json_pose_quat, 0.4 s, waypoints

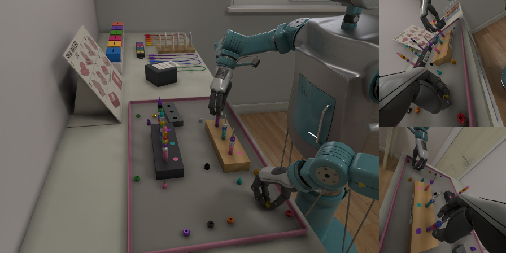R 434 -80 104, 0 1 -100, 65 76 1, 27, tips 15 26 125, 24 68 125, 7 68 126. L 390 256 22, 0 0 -100, -57 82 0, 8, tips 15 -35 124, 24 -56 125, 6 -59 125. Base. Camera 686 693 547, -17 -83 -54, -98 18 3
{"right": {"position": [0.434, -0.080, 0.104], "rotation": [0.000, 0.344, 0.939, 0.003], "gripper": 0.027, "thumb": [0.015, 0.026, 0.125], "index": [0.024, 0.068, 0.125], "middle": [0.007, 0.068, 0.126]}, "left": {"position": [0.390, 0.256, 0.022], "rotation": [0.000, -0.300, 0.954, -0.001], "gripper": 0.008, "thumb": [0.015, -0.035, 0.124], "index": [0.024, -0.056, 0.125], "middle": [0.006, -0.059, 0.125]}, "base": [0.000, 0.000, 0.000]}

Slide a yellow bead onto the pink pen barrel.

{"right": {"position": [0.431, -0.086, 0.170], "rotation": [0.000, 0.301, 0.954, 0.004], "gripper": 0.028, "thumb": [0.015, 0.025, 0.125]}, "left": {"position": [0.391, 0.253, 0.031], "gripper": 0.000, "thumb": [0.016, -0.044, 0.121], "index": [0.023, -0.052, 0.124], "middle": [0.006, -0.054, 0.123]}}
